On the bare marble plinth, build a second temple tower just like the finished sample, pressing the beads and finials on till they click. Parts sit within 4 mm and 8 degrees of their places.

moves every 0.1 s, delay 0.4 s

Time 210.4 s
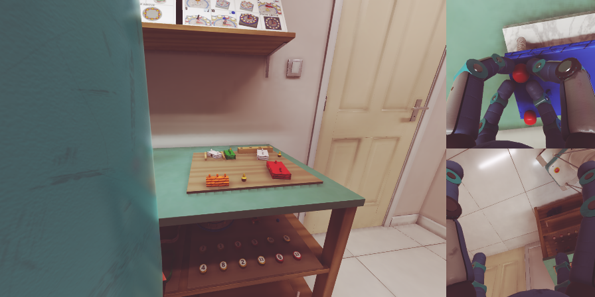C516 R591447166500600500450500586126t500427623i572500623m500572623r428500623e541415118 L405527385500600500425500433022t500517623i517500623m500482623r482500623e394452317 E560516

Lt500499500i499500500m500503499r502500500
Lt500491495i486500492m500515491r514500492
Lt500483489i475500482m500527482r526500482
Lt500478484i469500475m500531475r531500475
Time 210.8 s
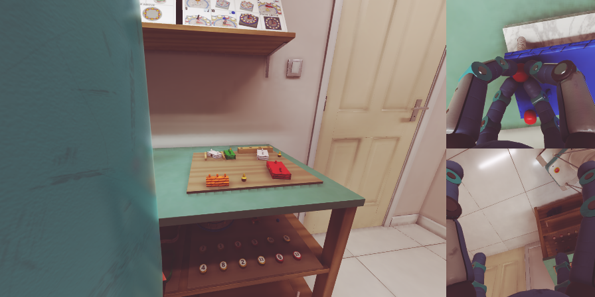C516 R591447166500600500450500586126t500427623i572500623m500572623r428500623e541415118 L405527385500600500425500433013t500514623i513500624m500487624r486500624e394452317 E560516

L499500499t500483488i473500479m500527479r527500479
Lt500492495i482500488m500517488r519500487
Lt500491495i481500488m500518488r519500487
Lt500506505i504500504m500495504r497500503
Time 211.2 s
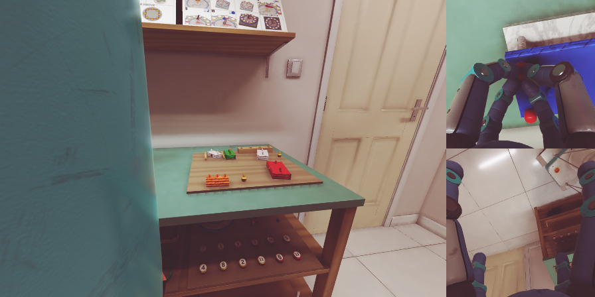C516 R591447166500600501450500586126t500427623i572500623m500572623r428500623e541415118 L405526385500600500425500433000t500505619i507500620m500496619r492500620e394452317 E560516

Lt500502502i498500500m500502500r504500499
Lt500506503i505500503m500495503r496500502
L499500501t500499500i498500500m500503499r505500498
Lt500490495i486500492m500515490r517500489
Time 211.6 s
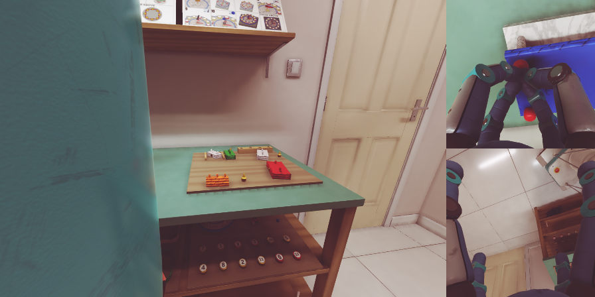C516 R591447166500600500450500586126t500427623i572500623m500572623r428500623e541415118 L404526385500600500425500433000t500506619i507500619m500495619r493500620e394452317 E560516

Lt500481487i475500481m500527478r528500478
Lt500481486i473500478m500529476r529500476
Lm500528477
Lt500484488i476500481m500526479r525500480
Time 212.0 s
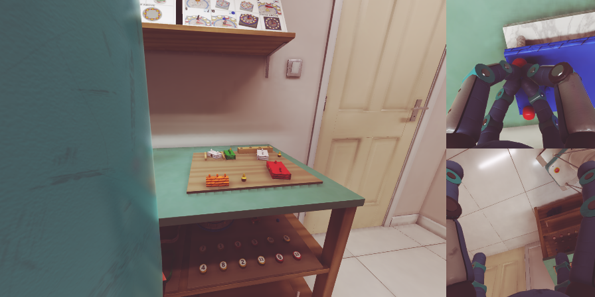C516 R591447166500600500450500586126t500427623i572500623m500572623r428500623e541415118 L404526385500600500425500433003t500509622i508500621m500493622r492500622e394452317 E560516

L501502500t500505503i506500504m500496503r496500503
L501504499t500501500i499500500m500502499r502500499
L500506499t500494497i490500494m500512493r511500493
L499509500t500488493i484500490m500519487r519500487
L499510500t500492496i490500495m500514492r514500492
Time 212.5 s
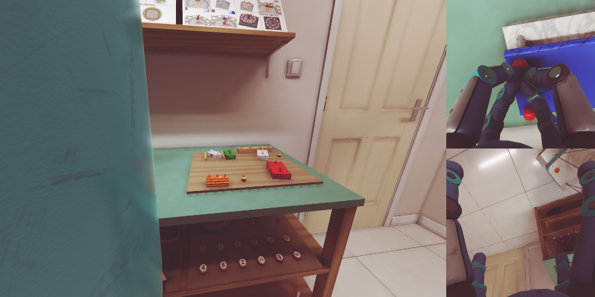C516 R591447166500600500450500586126t500427623i572500623m500572623r428500623e541415118 L404526385500600500425500433000t500506620i505500620m500494621r495500620e394452317 E560516

L500512500t500496498i497500499m500508496r507500496
L500514500t500497499i499500500m500507497r506500497
L499500501
hold
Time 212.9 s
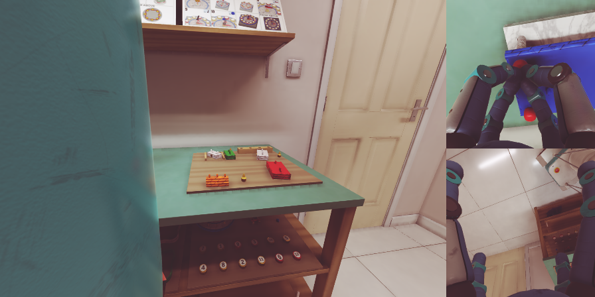C516 R591448166500600501450500586126t500427623i572500623m500572623r428500623e541415118 L405526386500600500425500433003t500509621i504500619m500492622r492500622e394452318 E560516

Li498500499
hold
hold
hold
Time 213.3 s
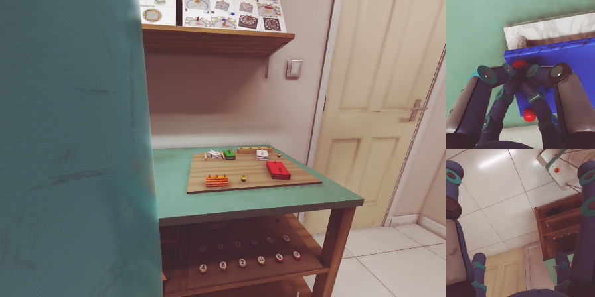C516 R591447166500600500450500586126t500427623i572500623m500572623r428500623e541415118 L405526385500600500425500433003t500509622i505500620m500492622r493500621e394452317 E560516

hold
L498492499500501500500i498500499m500507496
L496483499500503500500t500503499i504500501m500500498r498500499
L489478498500509500500t500512501i514500503m500489500r487500501
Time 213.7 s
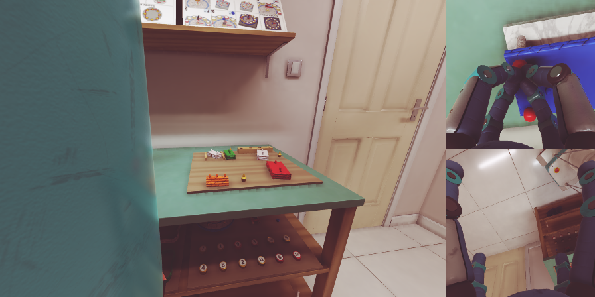C516 R591447166500600500450500586126t500427623i572500623m500572623r428500623e541415118 L405526385500600500425500433003t500509622i505500619m500492623r493500621e394452318 E560516

L482479497500514500500t500516501i520500503m500482501r481500502
L477484497500517499500t500515502i518500503r483500502
L475489498500518499500r489500501
L474491498500518500500
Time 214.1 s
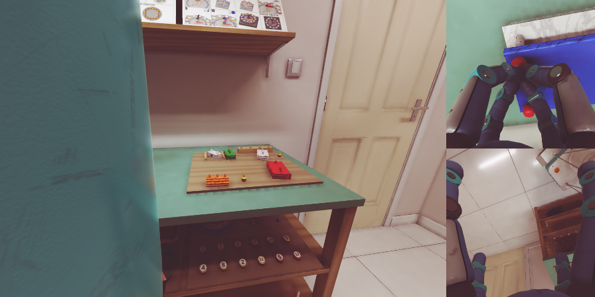C516 R591447166500600500450500586126t500427623i572500623m500572623r428500623e541415118 L403522385500600500423500436006t500510622i507500620m500491622r492500621e393451315 E560516

L474491497500518500500t500501500i502500500e499498496
L473491497500518500500m500499500e501494497
L473491497500518500500e501495498
L474491497500518500500e501498499
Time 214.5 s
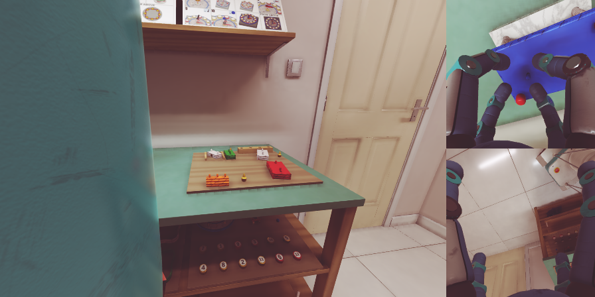C516 R591447166500600500450500586126t500427623i572500623m500572623r428500623e541415118 L393516384501600500409500458038t500526624i525500623m500475623r475500623e392452313 E560516

L474491497500518500500e500501499
L474491497501518500500e498504500
L473491497501518500500e498505502
L473491497500518500500
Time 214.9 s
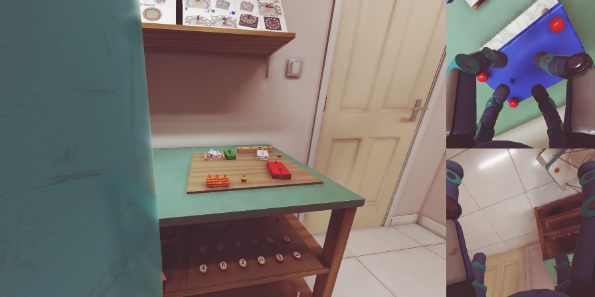C516 R591448166500600500450500586126t500427623i572500623m500572623r428500623e541415118 L382513382500600500401500483040t500527623i526500623m500474623r474500623e392450312 E560516

L474491497500518500500
L474493498500518500500
L474495498500517500500
L481503498500514500500
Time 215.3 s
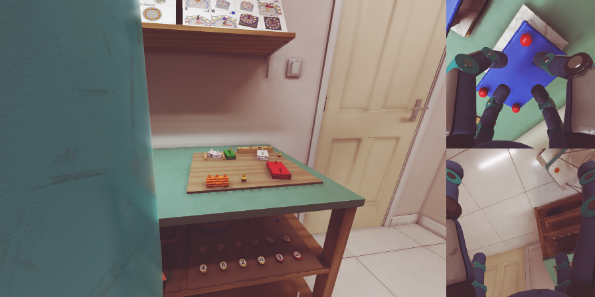C516 R591447166500600500450500586126t500427623i572500623m500572623r428500623e541415118 L370509381500600500400500510040t500527623i526500623m500474623r474500623e392452313 E560516

L490511499500510500500
L496509500500506500500
hold
hold
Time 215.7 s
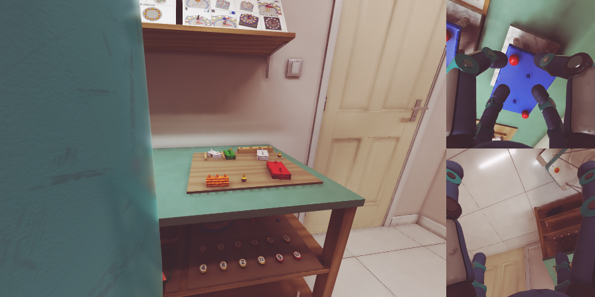C516 R591447166500600500450500586126t500427623i572500623m500572623r428500623e541415118 L359507380500600500406501534040t500527623i526500623m500474623r474500623e392455316 E560516

hold
L493496495498502504500
L487494490494505508500
L483492486492507510500
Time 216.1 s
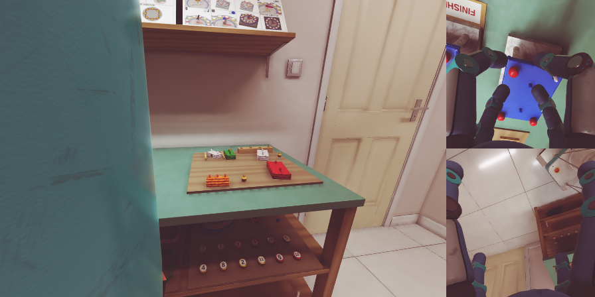C516 R591447166500600500450500586126t500427623i572500623m500572623r428500623e541415118 L358510380501600499409501541040t500527623i526500623m500474623r474500623e392457317 E560516

L481492485490508510500
L480491485489509510500
L480491486489509511500
L481492485489508511500
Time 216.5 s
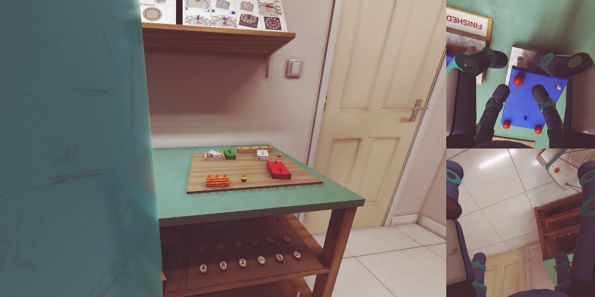C516 R591447166500600500450500586126t500427623i572500623m500572623r428500623e541415118 L353508376491599493412495547040t500527623i526500623m500474623r473500623e393455317 E560516

L481492484489508510500
L480491485488508510500
L480491485488508510500
L483493487489507508500
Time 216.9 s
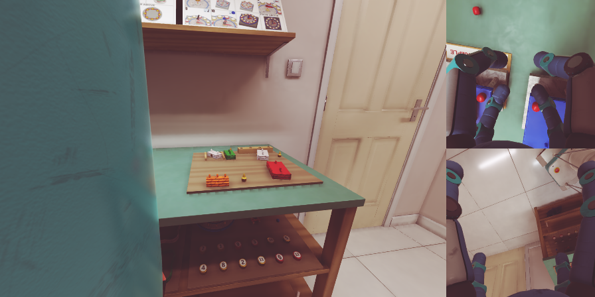C516 R591447166500600500450500586126t500427623i572500623m500572623r428500623e541415118 L344505369474594479420491559040t500527623i526500623m500474623r473500623e394452318 E560516

L486494489491505506500
L492496494495503504500
L497498498
hold
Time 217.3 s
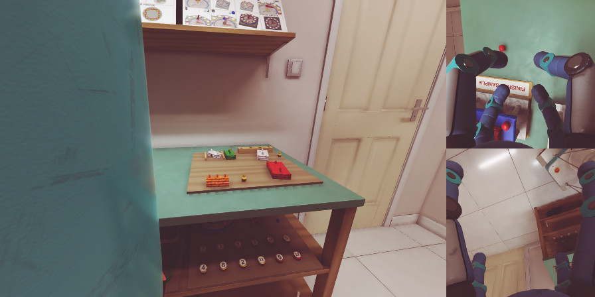C516 R591447166500600500450500586126t500427623i572500623m500572623r428500623e541415118 L336501362458585467428492569040t500527623i526500623m500474623r473500623e395451318 E560516

hold
L508500504502498499500t500494500i495500500m500505500r505500500
L518501509503497498500
L530502514506495497500i495500500m500506500
L538503518508493496500t500497499i496500499m500505499r504500499e504492500
